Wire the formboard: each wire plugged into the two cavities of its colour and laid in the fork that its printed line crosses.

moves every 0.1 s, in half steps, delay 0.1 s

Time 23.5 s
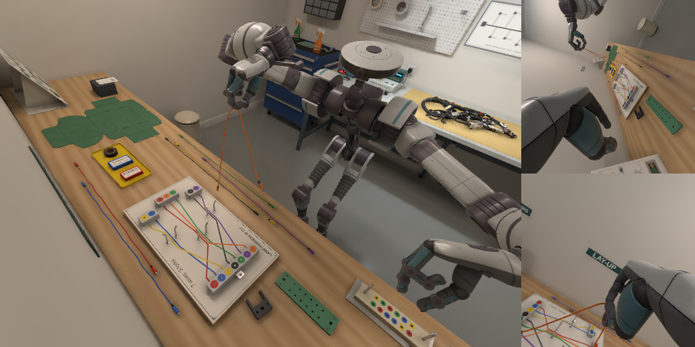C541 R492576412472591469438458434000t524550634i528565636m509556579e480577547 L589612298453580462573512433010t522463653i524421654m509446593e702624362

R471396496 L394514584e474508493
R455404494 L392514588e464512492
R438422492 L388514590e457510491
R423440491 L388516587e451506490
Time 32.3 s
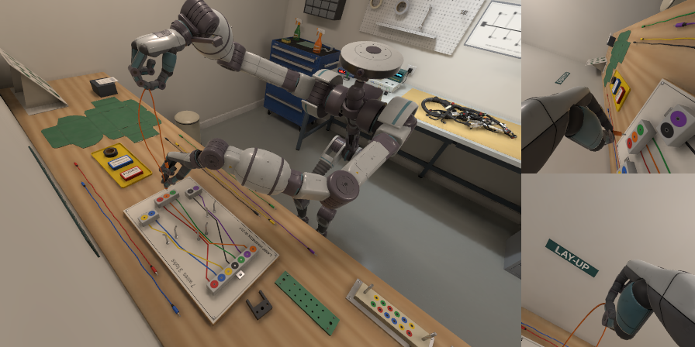C541 R433573405471590469438457434000t524550634i528565636m509556579e477584544 L432664407448578465572518433000t521450653i525430655m509445579e587641394

R504516502501498498500 L502512501
R502506501
L500500500
hold
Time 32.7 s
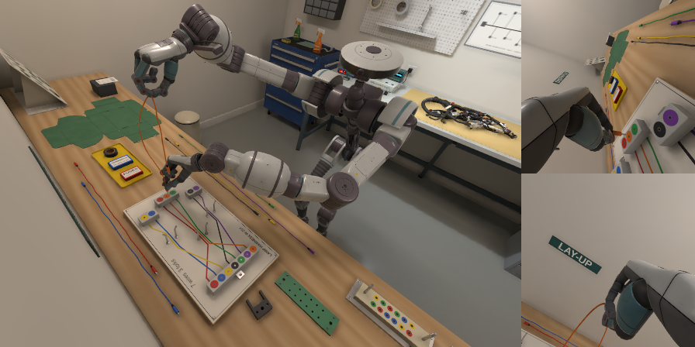C541 R434575406472591469439458433000t524550634i528565636m509556579e477585545 L432665407448578465572518433000t521450653i525430655m509445579e587642394

hold
hold
hold
L501506498
L502512496
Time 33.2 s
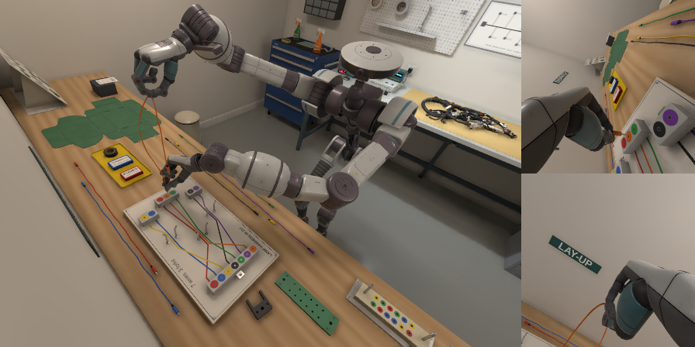C541 R434575406472591469439458433000t524550634i528565636m509556579e477585545 L432666407448578465572518433000t521450653i525430655m509445579e587642394

L500512496
L497508496
L494504499
L491504500
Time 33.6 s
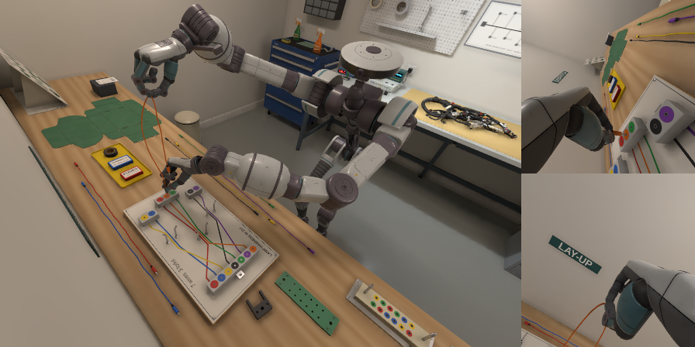C541 R434575406472591469439458433000t524550634i528565636m509556579e477585545 L431668406448578465572518433000t521450653i525430655m509445579e587643394

L491504500
L494506499
L498506499
L502504501
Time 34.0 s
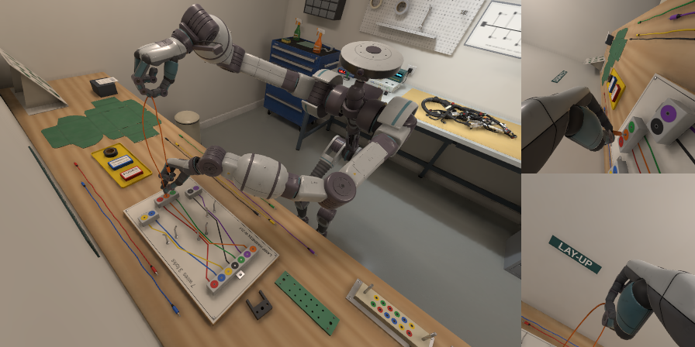C541 R434575406472591469439458433000t524550634i528565636m509556579e477585545 L430669406448578465572518433000t521450653i525430655m509445579e586643396

L506504501
hold
L503502499
hold
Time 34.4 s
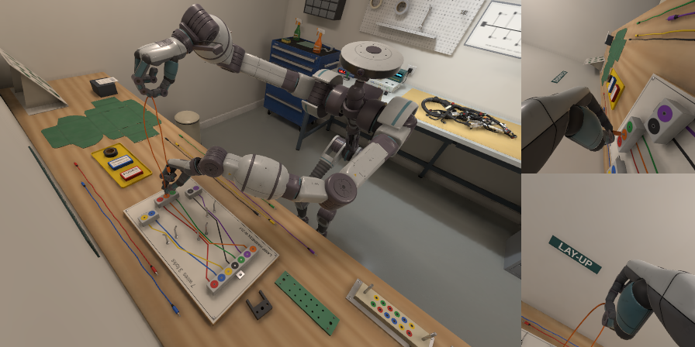C541 R434575406472591469439458433000t524550634i528565636m509556579e477585545 L431669406448578465572518433000t521450653i525430655m509445579e587644395

hold
hold
hold
hold
L501506498502500501500t502483494i502516494m500499499e504498497
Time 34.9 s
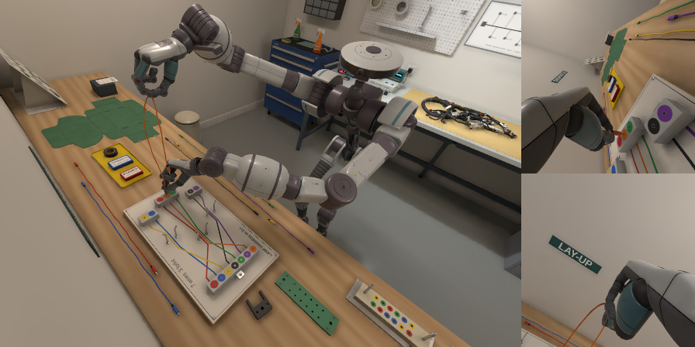C541 R434575406472591469439458433000t524550634i528565636m509556579e477585545 L431669406448578465572518433000t521450653i525430655m509445579e587644395

L501512498504500502500
L501514498504500502500
L501518498503500504500
L500516496503500504500
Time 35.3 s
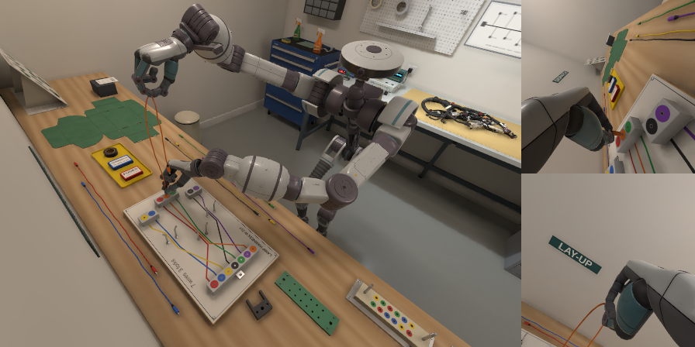C541 R434575406472591469439458433000t524550634i528565636m509556579e477585545 L431671406447578466572520433000t520450653i524429655m509444579e588645395

L500520496
L499522497504500502500
L499524497
L500522496502500501500
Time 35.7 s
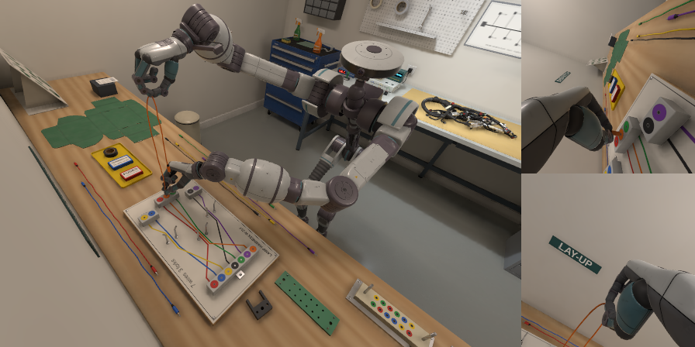C541 R434575406472591469439458433000t524550634i528565636m509556579e477585545 L431672406445577468571524434000t518449652i524429655m509444579e589648394

hold
hold
hold
hold
L499518497
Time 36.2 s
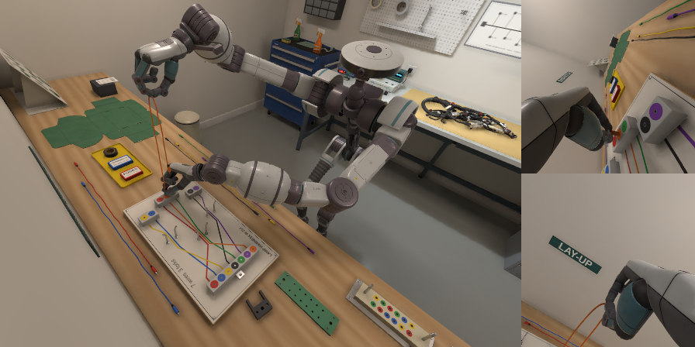C541 R434575406472591469439458433000t524550634i528565636m509556579e477585545 L431673406444577468571525434000t518448652i524428655m509444579e590648394

L499522497
L499522497
hold
hold
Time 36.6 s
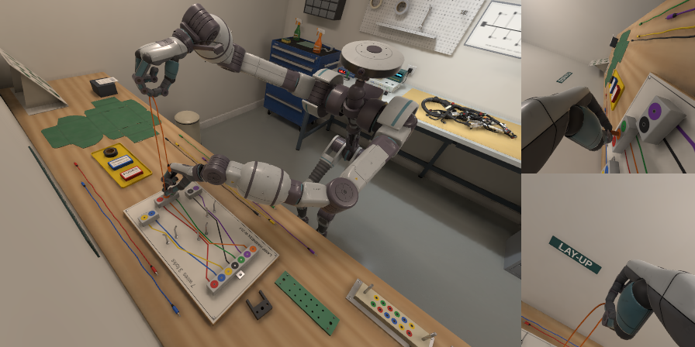C541 R434575406472591469439458433000t524550634i528565636m509556579e477585545 L431673406444576468571525434000t517448652i524428655m509444579e590649394

L499516497t506488496i503516494m500501501
L501510498t505499499i501507497m500502504
L500504500t504511501i500497499m500500508
L502498501t504515501i499493499m500501508
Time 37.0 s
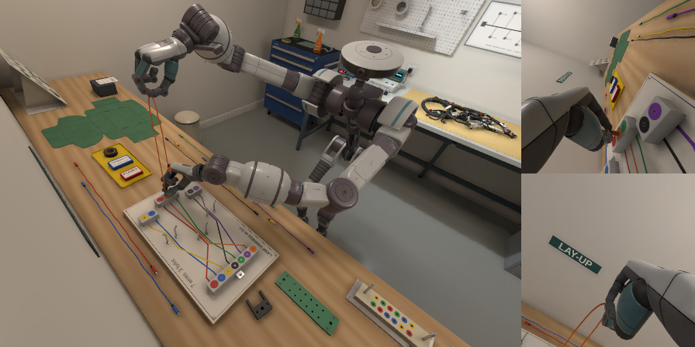C541 R434575406472591469439458433000t524550634i528565636m509556579e477585545 L431673406444577468571524434000t519450652i524427655m509445583e590649394

L502492501t503516501i499493500
R501500498 L504486502t501508500i499494500m500500503
R506504494 L509480509i500498500m500500503
R510512485 L517472518t500499500
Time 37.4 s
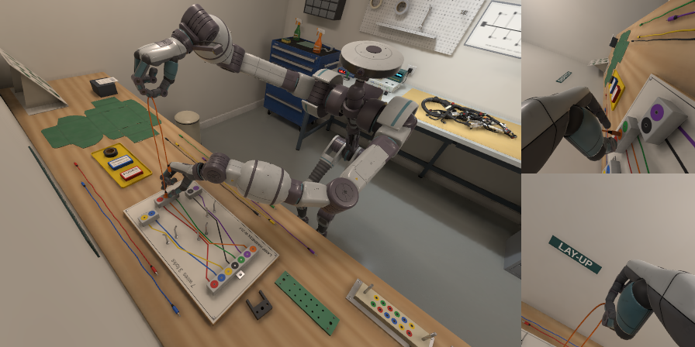C541 R434575405472591469439458433000t524550634i528565636m509556579e477585545 L432671407445577468571524434011t522464653i523420654m509446589e590648393

R520522472 L536448530i500501500m500500503
R530530457 L555426534498500499500m500500503e530470461
R539538448 L570410505495500497500e542456450
R544542444e504502463 L577408471494500494500e549448447
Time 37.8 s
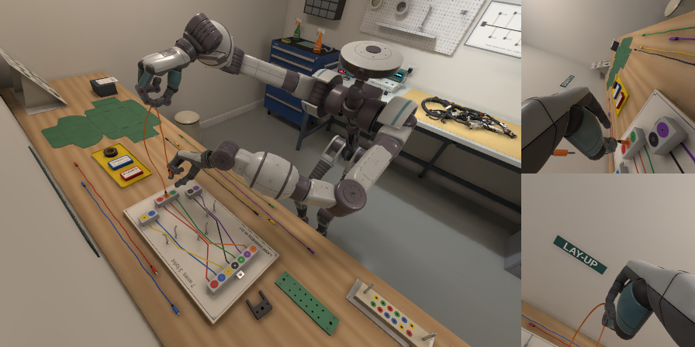C541 R439581397472591469439458433000t524550634i528565636m509556579e477586539 L442657412445577466572522434010t522463653i523420654m509446593e596643386

R535538451 L578410439493500492500e555446448
R529530459 L574416433493500492500e555446452
R517522473 L565426437492500494500
R510514485 L554438450494500494500
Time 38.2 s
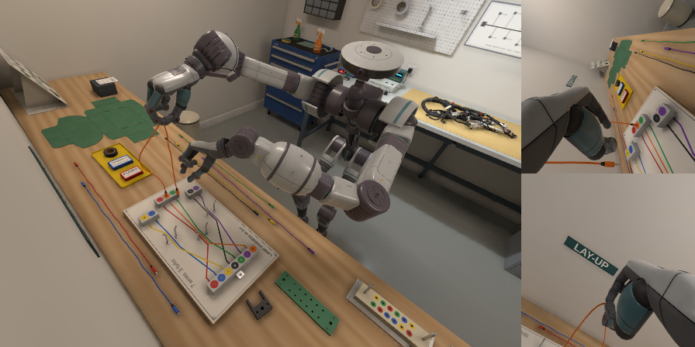C541 R446588389472591469439458433000t524550634i528565636m509556579e478587533 L457640399448577462572516433010t522463653i523421654m509446593e607632376

R506504494 L538458463496500495500
L523474478497500496500
L510488490
hold
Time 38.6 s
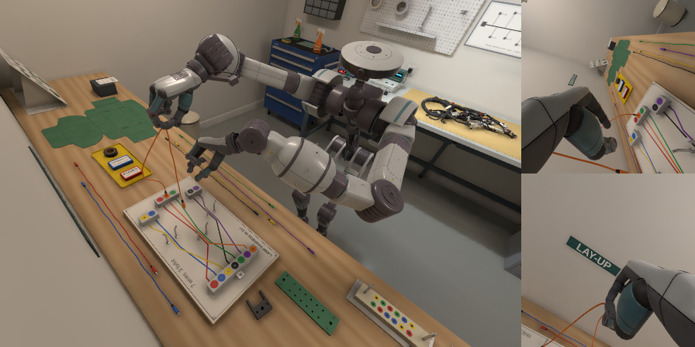C541 R446588388472591469439458433000t524550634i528565636m509556579e478587533 L463633394450577460573513432010t522463653i523421654m509446593e611629373

L498500499
hold
R500500500
hold
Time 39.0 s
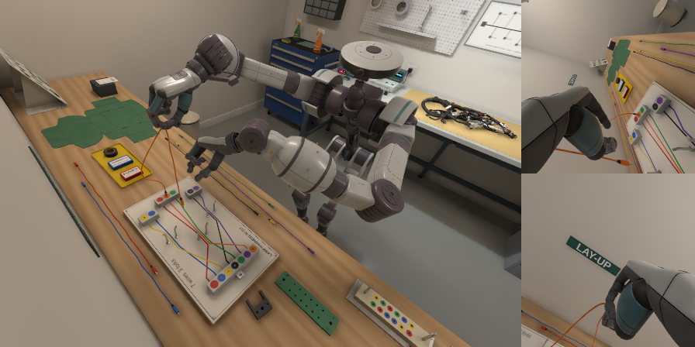C541 R446588388472591469439458433000t524550634i528565636m509556579e478587533 L463633393450577460573512433010t522463653i523421654m509446593e611628373

hold
hold
hold
hold
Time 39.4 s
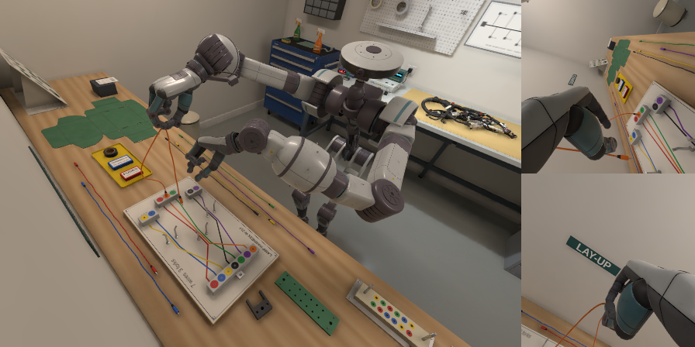C541 R446588388472591469439458433000t524550634i528565636m509556579e478587533 L463633393450577460573512433010t522463653i523421654m509446593e611628373

hold
hold
hold
hold
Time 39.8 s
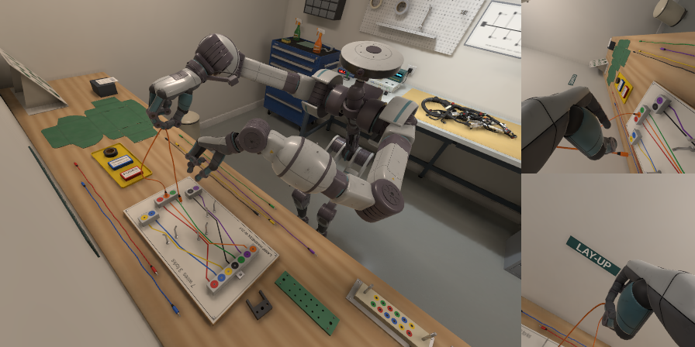C541 R446588388472591469439458433000t524550634i528565636m509556579e478587533 L463633393450577460573512433010t522463653i523421654m509446593e611628373

hold
hold
hold
hold
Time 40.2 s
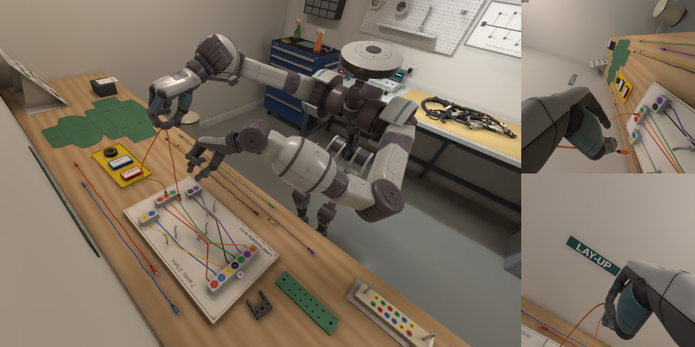C541 R446588388472591469439458433000t524550634i528565636m509556579e478587533 L463633393450577460573512433010t522463653i523421654m509446593e611628373

hold
hold
hold
hold
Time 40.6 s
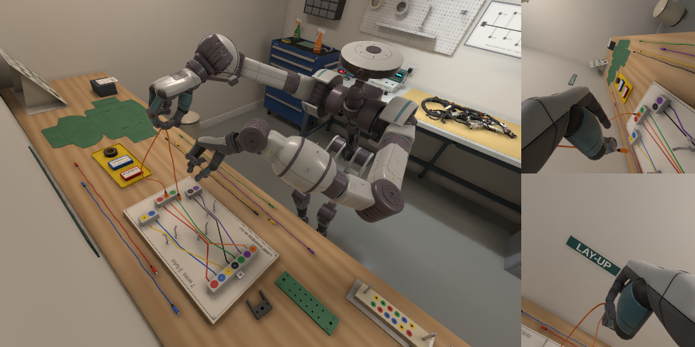C541 R446588388472591469439458433000t524550634i528565636m509556579e478587533 L463633393450577460573512433010t522463653i523421654m509446593e611628373

hold
hold
hold
hold
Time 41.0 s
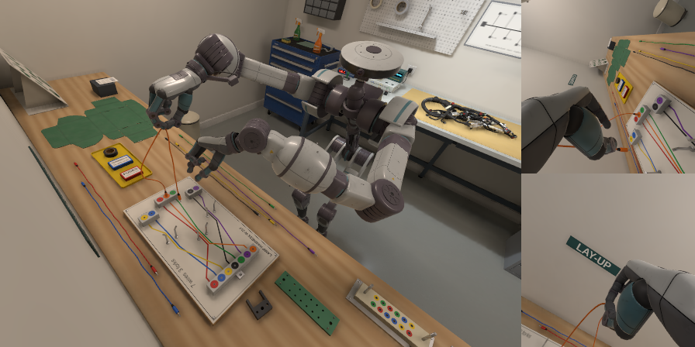C541 R446588388472591469439458433000t524550634i528565636m509556579e478587533 L463633393450577460573512433010t522463653i523421654m509446593e611628373

hold
L495510493
L488524484
L474546468
L463556455
